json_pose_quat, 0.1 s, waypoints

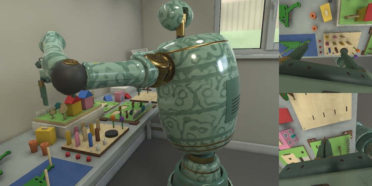R 518 -196 86, 0 0 -100, -97 -26 0, 3. L 404 439 207, 0 0 -100, 0 -100 0, 110. Base. Camera -338 862 420, 61 -75 -25, -79 -62 -5
{"right": {"position": [0.518, -0.196, 0.086], "rotation": [0.000, -0.794, 0.608, -0.002], "gripper": 0.003}, "left": {"position": [0.404, 0.439, 0.207], "rotation": [0.001, -1.000, 0.000, -0.001], "gripper": 0.110}, "base": [0.000, 0.000, 0.000]}

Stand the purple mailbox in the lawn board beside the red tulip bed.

{"right": {"position": [0.508, -0.173, 0.085], "rotation": [0.001, -0.793, 0.609, 0.001], "gripper": 0.000}, "left": {"rotation": [0.000, -1.000, 0.000, 0.000]}}
